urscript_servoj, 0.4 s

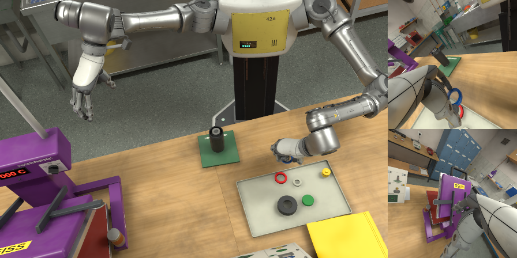R joints 101 79 -49 65 -112 106 -150, 629 -480 504, 0 0 -100, 87 -50 0, 104, tips 9 -10 133, 25 112 135, 7 113 135, -11 113 131. L joints 63 42 -45 98 104 -85 -48, 605 74 97, 0 1 -100, 37 93 1, 25, tips 15 -21 122, 17 -77 123, 7 -48 69, -11 -46 62. Torso joints 726. Camera 1267 -87 1321, -54 -12 -83, -4 99 -12
servoj([1.7626, 1.3737, -0.8475, 1.1310, -1.9635, 1.8484, -2.6151]) # right
rq_move(0) # right
set_thumb([0.009, -0.010, 0.133]) # right
set_index([0.025, 0.112, 0.135]) # right
set_middle([0.007, 0.113, 0.135]) # right
set_ring([-0.011, 0.113, 0.131]) # right
servoj([1.1072, 0.7253, -0.7806, 1.7065, 1.8154, -1.4783, -0.8317]) # left
rq_move(194) # left
set_thumb([0.015, -0.021, 0.122]) # left
set_index([0.017, -0.077, 0.123]) # left
set_middle([0.007, -0.048, 0.069]) # left
set_ring([-0.011, -0.046, 0.062]) # left
set_torso([0.726])

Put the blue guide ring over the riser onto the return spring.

servoj([1.7626, 1.3738, -0.8473, 1.1319, -1.9632, 1.8485, -2.6144]) # right
servoj([1.1910, 0.6133, -0.8094, 1.8028, 1.7481, -1.4139, -0.5713]) # left
rq_move(230) # left
set_thumb([0.015, -0.026, 0.121]) # left
set_index([0.018, -0.073, 0.122]) # left
set_middle([0.007, -0.048, 0.070]) # left
set_ring([-0.011, -0.045, 0.062]) # left
